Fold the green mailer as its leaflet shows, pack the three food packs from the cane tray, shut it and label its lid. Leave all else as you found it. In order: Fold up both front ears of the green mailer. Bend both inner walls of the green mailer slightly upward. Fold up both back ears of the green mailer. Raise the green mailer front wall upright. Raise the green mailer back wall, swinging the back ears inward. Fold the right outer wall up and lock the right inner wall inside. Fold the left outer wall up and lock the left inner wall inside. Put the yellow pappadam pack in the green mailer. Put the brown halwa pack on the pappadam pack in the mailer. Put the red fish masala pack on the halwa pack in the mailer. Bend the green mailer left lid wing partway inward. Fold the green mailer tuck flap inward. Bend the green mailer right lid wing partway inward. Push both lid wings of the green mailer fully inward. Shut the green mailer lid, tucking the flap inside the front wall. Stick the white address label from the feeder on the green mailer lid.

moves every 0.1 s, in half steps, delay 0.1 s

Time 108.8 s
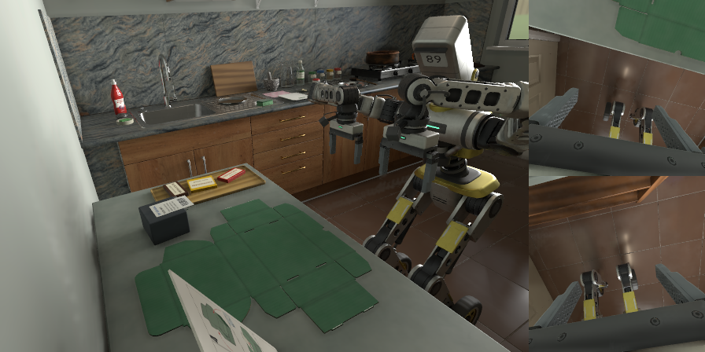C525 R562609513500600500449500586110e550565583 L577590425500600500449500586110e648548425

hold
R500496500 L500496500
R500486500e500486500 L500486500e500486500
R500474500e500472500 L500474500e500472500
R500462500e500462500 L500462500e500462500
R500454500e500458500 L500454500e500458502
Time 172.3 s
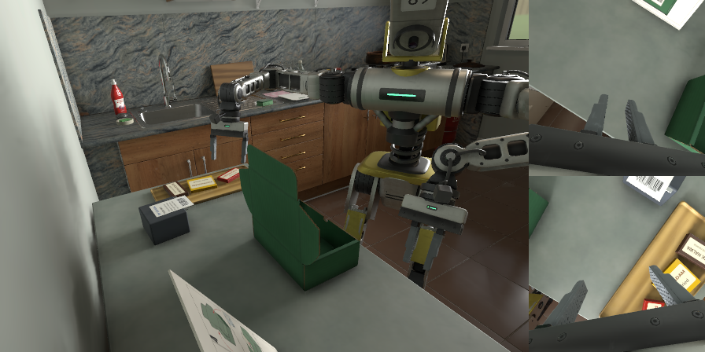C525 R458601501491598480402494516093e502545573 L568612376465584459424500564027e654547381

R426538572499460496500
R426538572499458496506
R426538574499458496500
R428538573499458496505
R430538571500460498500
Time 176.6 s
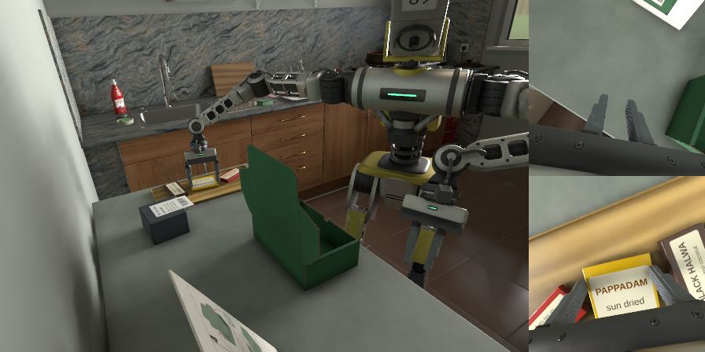C525 R433632523508597477407499463090e490548560 L568612376465584459424500564027e654547381

R499490504502498498507
R497496503
R496500501500500498508
R495506503
R495512507500500500500
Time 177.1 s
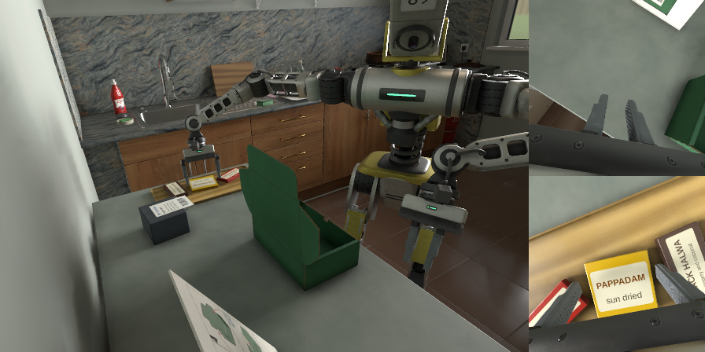C525 R432630524509597477407500463110e490548559 L568612376465584459424500564027e654546381

R497518505
R498522502
R500516500
R500506500
hold
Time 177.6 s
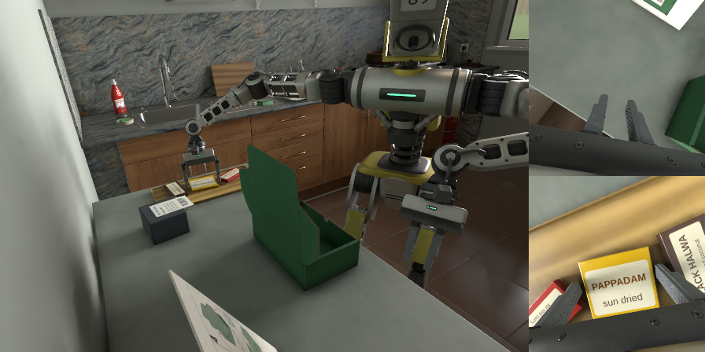C525 R432634525509597477407500463110e489549557 L568612376465584459424500564027e654546381

R500500500500500500497
hold
R500500500500500500497
hold
R500500500500500500497
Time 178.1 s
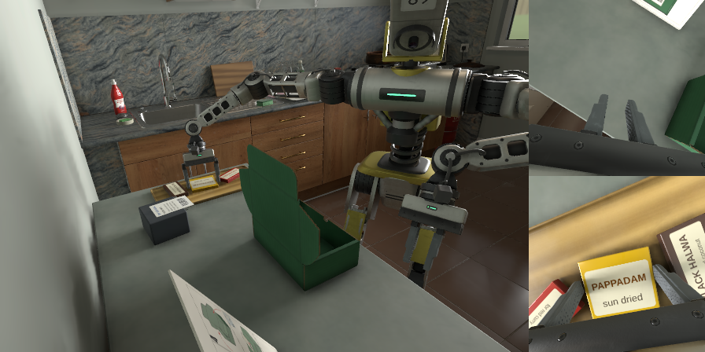C525 R432634525509597477407500463104e489549557 L568612376465584459424500564027e654547381

hold
R500500500500500500497
hold
R500500500500500500497
hold
R500500500500500500497
R500500500500500500497
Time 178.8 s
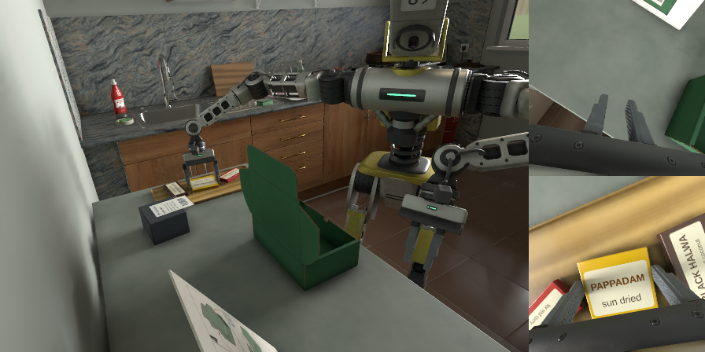C525 R432634525509597477407500463098e489549557 L568612376465584459424500564027e654547381

R500500500500500500497
R500500500500500500497
R500500500500500500497
R500494500500500500497
R500466500500500500497
R505436495500504500497
R529426475502514498497e528490543
R554430455503526495497e535492546
R571436441503536493497e536494543
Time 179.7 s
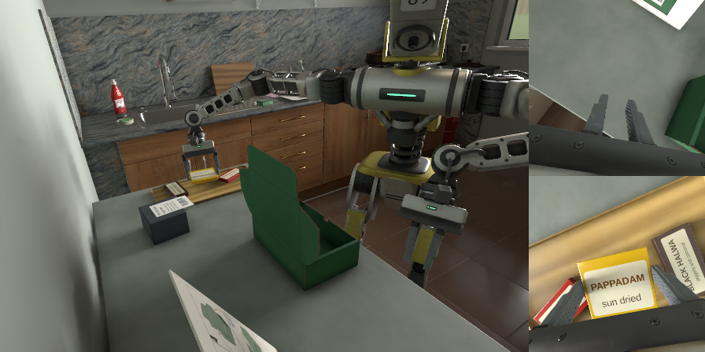C525 R436622521508597478405501469098e495547565 L568612376465584459424500564027e654547381

R580442435505542493497
R583448432504544491497
R585448432504542491497
R585448432504542491497
R585448432504542491497
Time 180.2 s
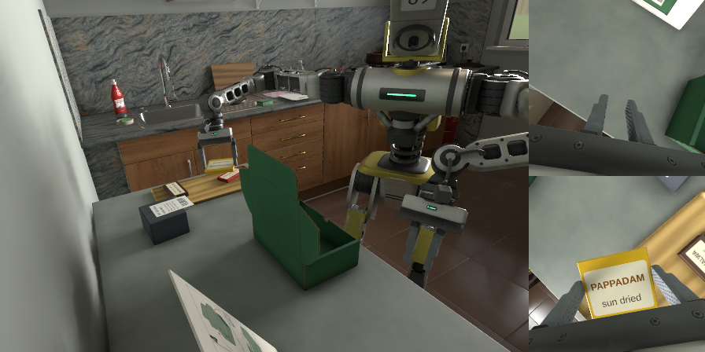C525 R457607504506598479401508507098e500545571 L568612376465584459424500564027e654546381

R585450430502544491497
R584452428503544493497e480510482
R584458424503542493497
R583462420503542493497
R582472416503542495497
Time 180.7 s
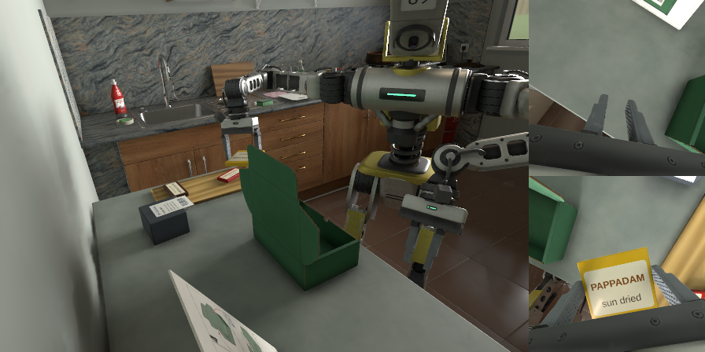C525 R480594485503598480412512545098e494546564 L568612376465584459424500564027e654546381

R579480413503542497497
R574494410502540500500
R567508405500538502500
R557528404501532506500
R546546404502528508500
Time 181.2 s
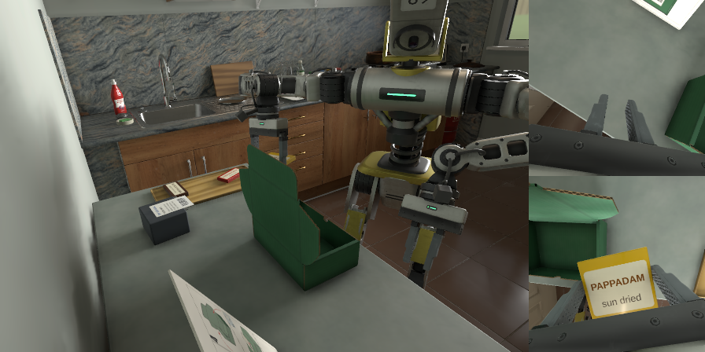C525 R499592461496598482433510574098e479549535 L568612376465584459424500564027e654546381

R537558406503524512497e482518365
R531564407501520514497
R527568408501518514497
R526566414503518512497
R517542447502512508497
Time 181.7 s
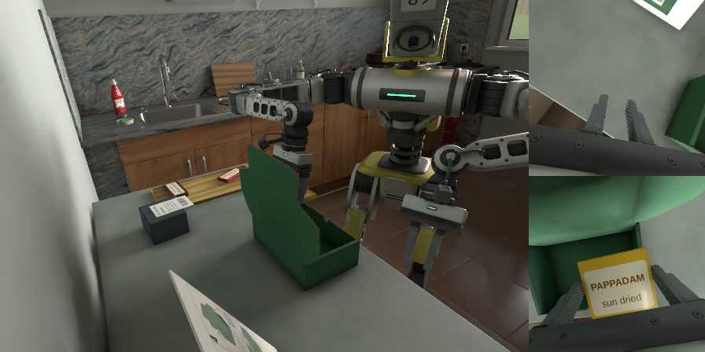C525 R509609436481597487448501586098e479556499 L568612376465584459424500564027e654547381

R504514483498504502497
R498500500498500500497
R498498500500500500497
R500500500500500500497
R498504500500500500497
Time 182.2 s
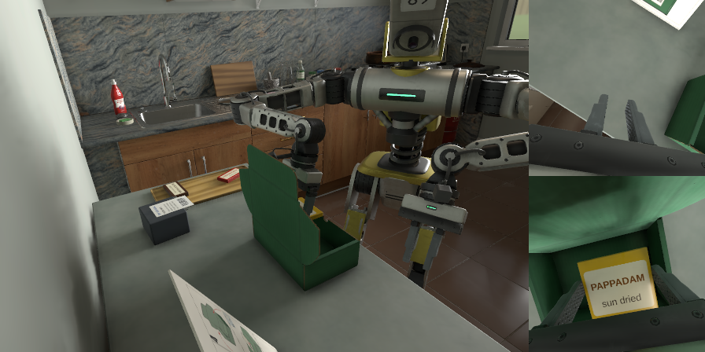C525 R510612431478597488451500587098e480557496 L568612376465584459424500564027e654547381

R489528496500498500497
R482552492500498500497
R485566495500498500497
R492564500500498500497
R498560500500500500497
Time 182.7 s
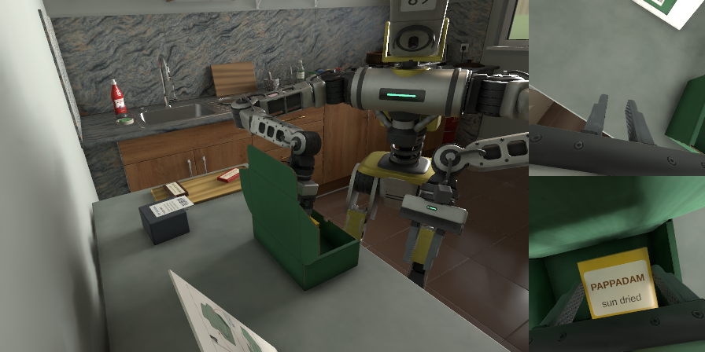C525 R507623430479597488450500587098e481563497 L568612376465584459424500564027e654547381

R500556500500500500497e505518497
R502542500500500500497
R500526500500500500511
R500514500
hold
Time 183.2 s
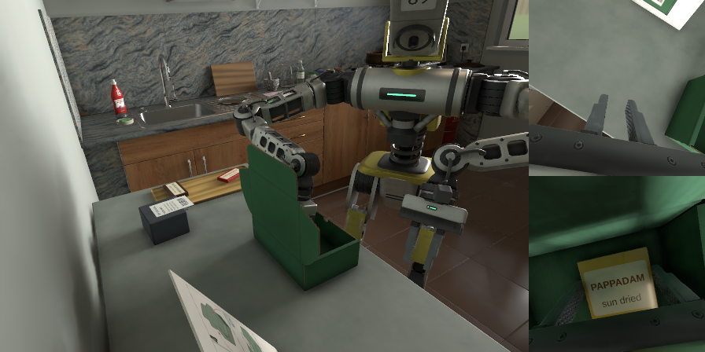C525 R507635430479597488450499587109e482566497 L568612376465584459424500564027e654546381

hold
hold
hold
R500466500
R502430502
R507408505
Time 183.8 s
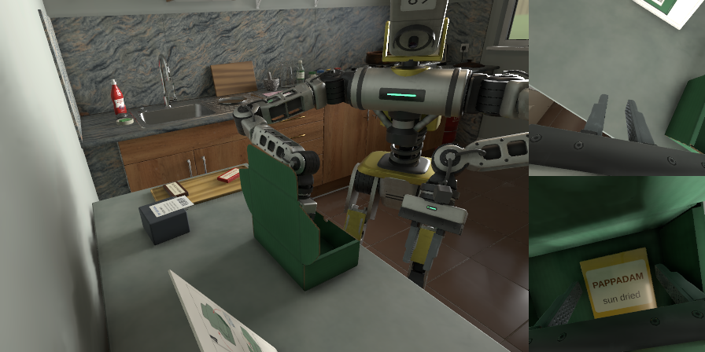C525 R507628430479597488450500587109e481563497 L568612376465584459424500564027e654546381

R509404514502502500500
R506414548509510496500e487458523
R502430584517518492497e485458542
R497446605523524491500
R492456614525528490500
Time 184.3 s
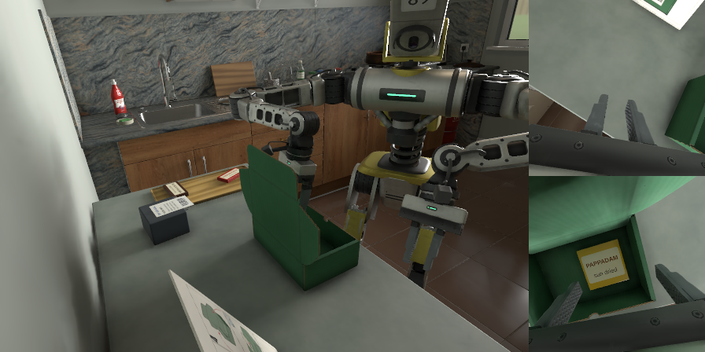C525 R508607446482598500460493591106e478553506 L568612376465584459424500564027e654547381

R487462618526530490497
R478466615525530490500
R461474611521534493497
R443482603516538497500
R426492590510538500497
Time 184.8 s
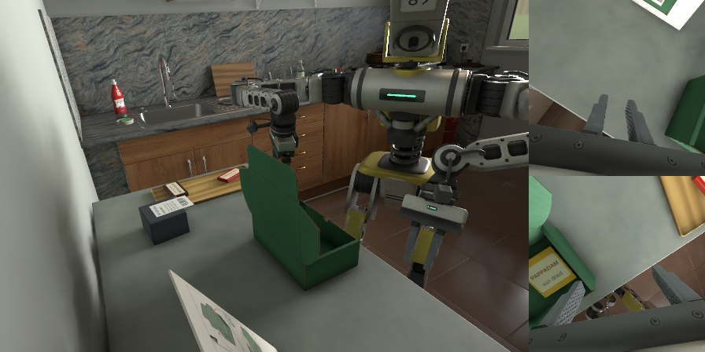C525 R500598475493597522488478597100e478550530 L568612376465584459424500564027e654547381

R415502578507538503500
R404510568505538505497
R401514561502538508500
R397518552498538511497
R393522546497536513500
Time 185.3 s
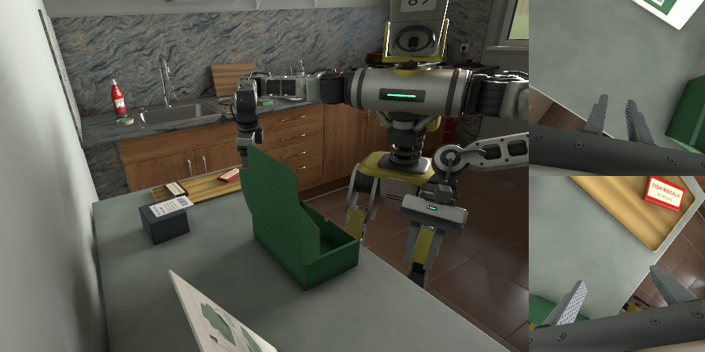C525 R475601493497597526523476594091e485548551 L568612376465584459424500564027e654547381

R390524541497534513497
R391526536495534513500
R390528532495534513497
R390528530495532513500
R390528530495532515500
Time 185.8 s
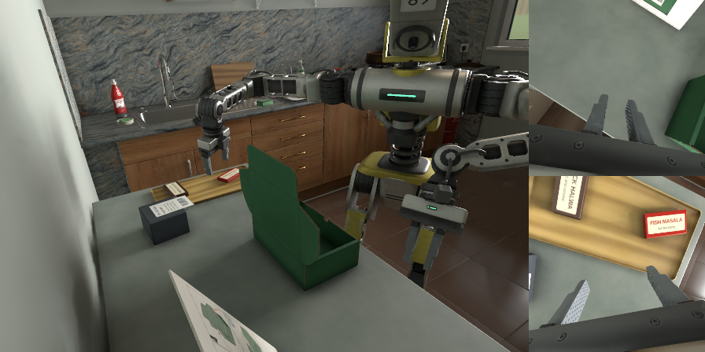C525 R446608503494597523554484583085e486549552 L568612376465584459424500564027e654547381

R388528531493534516496
R388528529493534516500
R390528529493532514500e478506456
R393528528495530513500
R397524527495530515500
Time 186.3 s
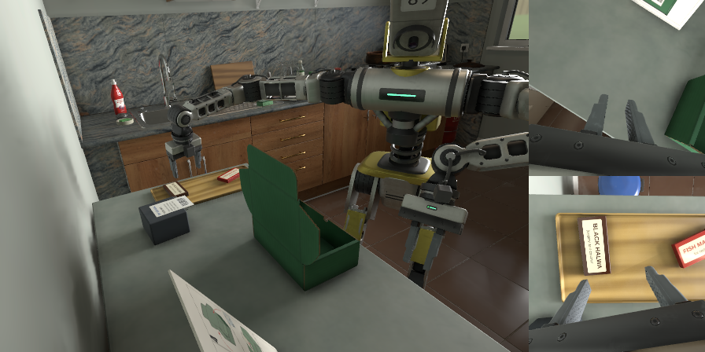C525 R416615513489597521578495562081e481551542 L568612376465584459424500564027e654546381

R432518517496520511500
hold
R495500495
hold
hold
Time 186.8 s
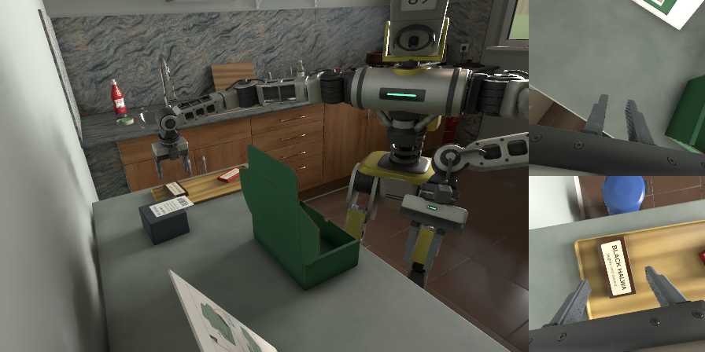C525 R408617515487597520583500555081e479553535 L568612376465584459424500564027e654546381

hold
hold
R497532503
R493562508
R496566509
R497554505
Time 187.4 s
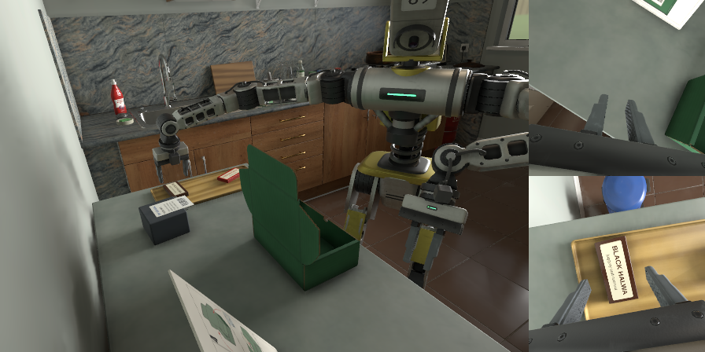C525 R407625516487597520583500555081e479556533 L568612376465584459424500564027e654546381

R498544502
R500536500
R500520500
hold
hold
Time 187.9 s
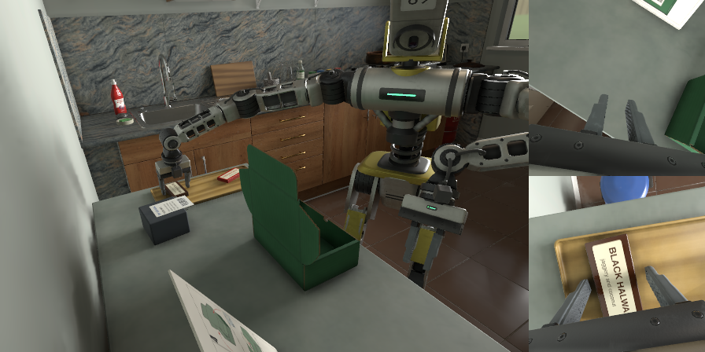C525 R407635517487597520583500555081e479560530 L568612376465584459424500564027e654546381

R500500498500500500497
R500500500500500500497
R500500500500500500497
hold
R500500500500500500497
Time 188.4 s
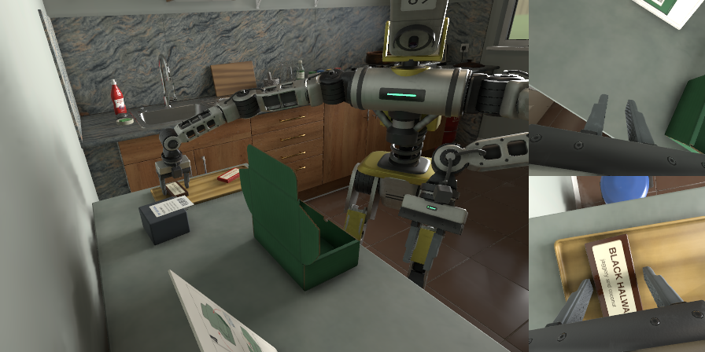C525 R407635516486597520583500555075e479560529 L568612376465584459424500564027e654546381

hold
R500500500500500500497
hold
R500500500500500500497
hold
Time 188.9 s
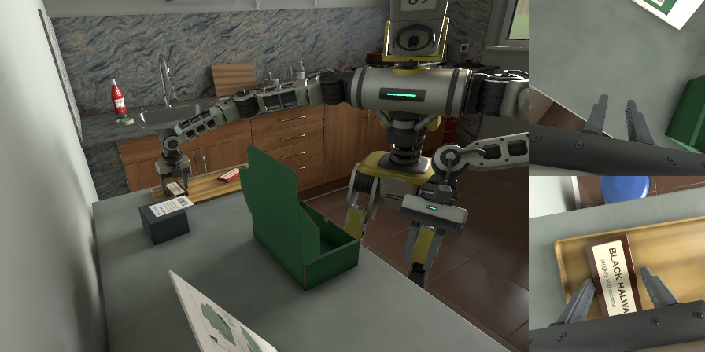C525 R407635517486597520583500555066e479560529 L568612376465584459424500564027e654546381

R500500500500500500497
hold
R500500500500500500497
hold
R500500500500500500497
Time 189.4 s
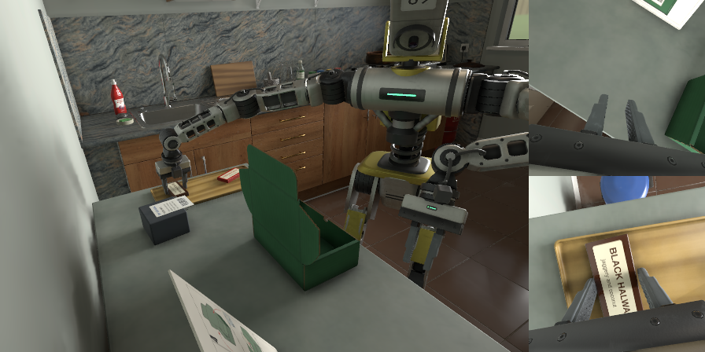C525 R407635516486597520583500555060e479560529 L568612376465584459424500564027e654546381

hold
R500500500500500500497
hold
R500500500500500500497
R500500500500500500497
R500500500500500500497
R500500500500500500497
R500500500500500500497
R500494500500500500497
R502466500500500500497
R505438497500500500497
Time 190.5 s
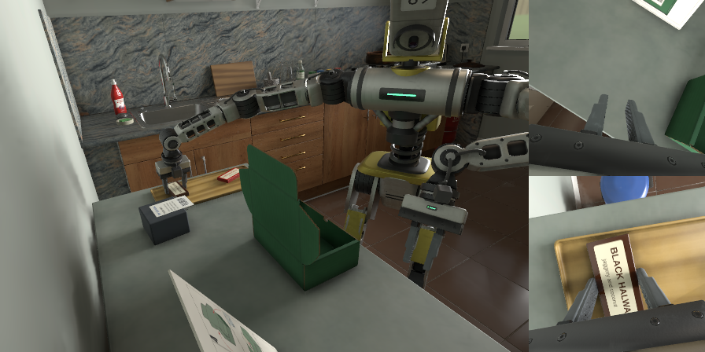C525 R407634516487597520583500555057e479559531 L568612376465584459424500564027e654546381

R530434487500494500497
R558446477502488500497
R581458470502486502497
R596464460502484502497
R603468457502480500497
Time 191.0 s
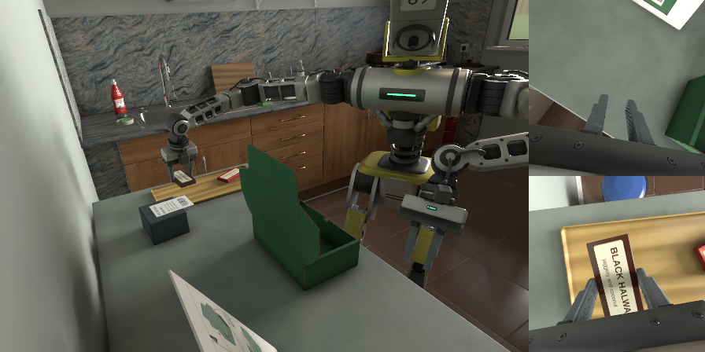C525 R420619511484597520578500562057e483551548 L568612376465584459424500564027e654546381

R605470456502480500497
R605470458504480499497
R605470456504480499497
R607470456502480500497
R607470456502480500497
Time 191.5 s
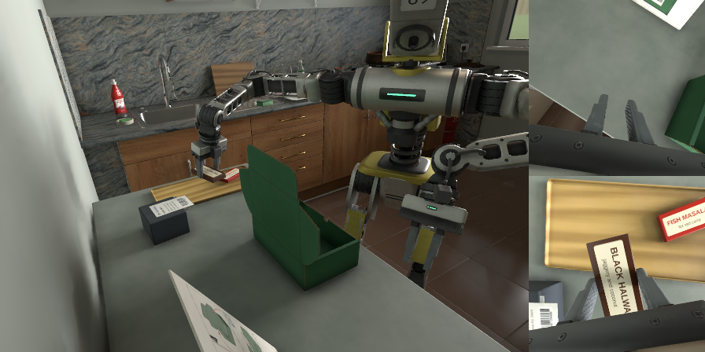C525 R448611499479596519565499576057e487547555 L568612376465584459424500564027e654546381

R605470454502480500497
R604472450503478497497
R603474447503476497497
R602476443502474500497
R599482437502470500500
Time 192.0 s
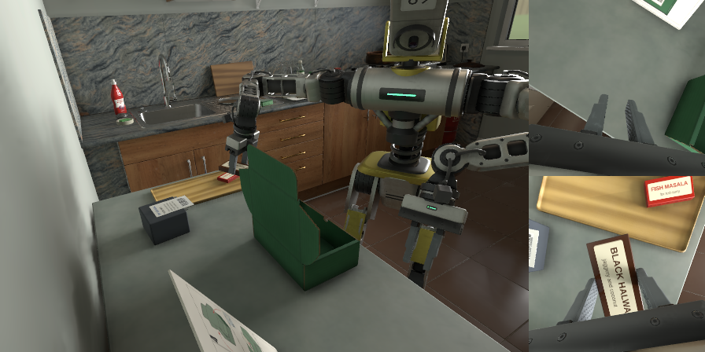C525 R476603486475596516548497588057e483549548 L568612376465584459424500564027e654546381

R597484431502468498500e466502411
R592490424502464498500e469496396
R584496418500458498500e477500388
R572508408499452496500
R560518399499446496500
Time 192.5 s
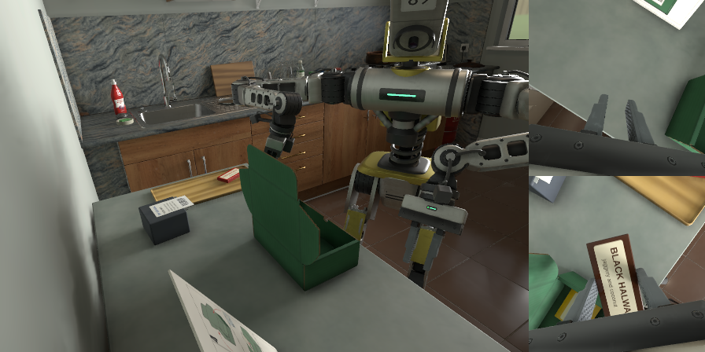C525 R500600467472596508516496599057e477551520 L568612376465584459424500564027e654546381

R544530392499444494500
R531536389497440495500
R524540388495440495500
R522542389495440495500
R515530421497456495500e513508456
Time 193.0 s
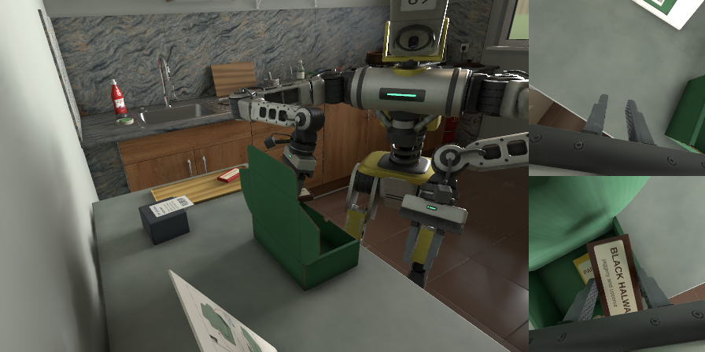C525 R510609437476597492463498593057e480557497 L568612376465584459424500564027e654546381

R504512464
R499500494498496500500
R498498500498500500497
R498500500500500500497
R491522496500500500497
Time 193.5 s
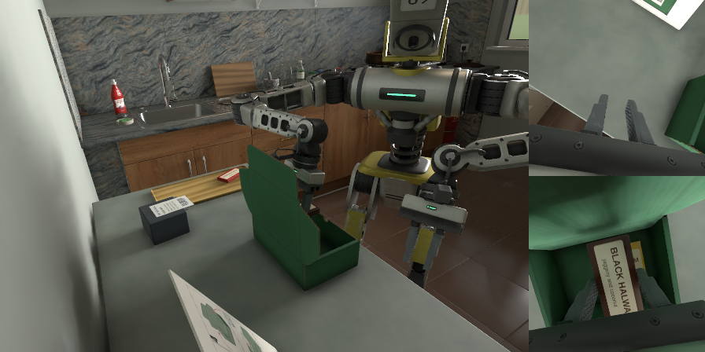C525 R511612430479597488450500587057e480557495 L568612376465584459424500564027e654546381

R484554491500500500497
R484574493500502500497
R493576497500500500497
R498560500500500500497
R500542500500500500511
